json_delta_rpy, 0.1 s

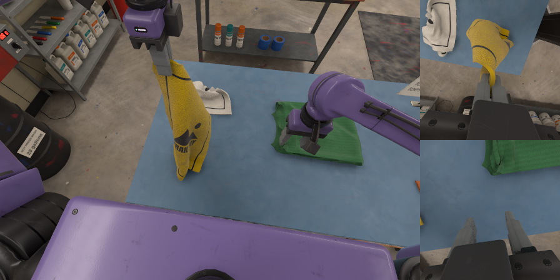R 397 -201 1040, 0 0 -100, 0 -100 0, 50. L 405 147 1265, 0 0 -100, -100 -1 0, 7. Base. Head 9 63. Camera 113 10 1536, 45 7 -89, 15 -99 0

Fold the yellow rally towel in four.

{"left": {"grip": 0.06}}
